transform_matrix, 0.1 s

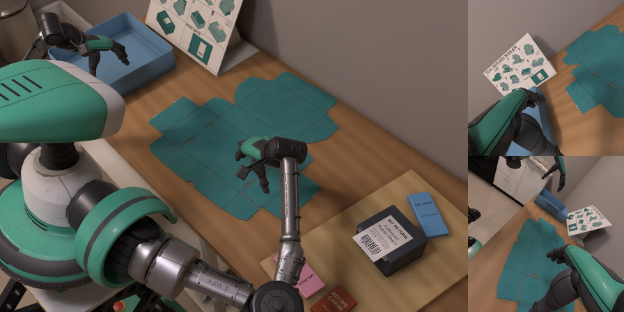R 443 -180 133, 1 9 -100, 24 97 9, 96, tips 15 -12 123, 21 106 124, 4 106 125, -13 107 122, -28 104 102. L 402 326 206, 0 0 -100, -100 0 0, 96, tips 15 12 123, 21 -106 124, 4 -106 125, -13 -107 122, -28 -104 102. Base. Camera -132 -768 1157, 43 49 -76, 70 -72 -6
right matrix: -0.972 0.236 0.010 0.443 0.236 0.968 0.090 -0.180 0.011 0.090 -0.996 0.133; gripper: 0.096; thumb: 0.015 -0.012 0.123; index: 0.021 0.106 0.124; middle: 0.004 0.106 0.125; ring: -0.013 0.107 0.122; little: -0.028 0.104 0.102
left matrix: 0.000 -1.000 0.001 0.402 -1.000 0.000 0.000 0.326 0.000 -0.001 -1.000 0.206; gripper: 0.096; thumb: 0.015 0.012 0.123; index: 0.021 -0.106 0.124; middle: 0.004 -0.106 0.125; ring: -0.013 -0.107 0.122; little: -0.028 -0.104 0.102
base: 0.000 0.000 0.000

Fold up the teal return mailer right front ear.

right matrix: -0.983 0.183 0.023 0.428 0.184 0.974 0.130 -0.183 0.001 0.132 -0.991 0.136
left matrix: 0.000 -1.000 0.001 0.402 -1.000 0.000 0.001 0.326 -0.001 -0.001 -1.000 0.206
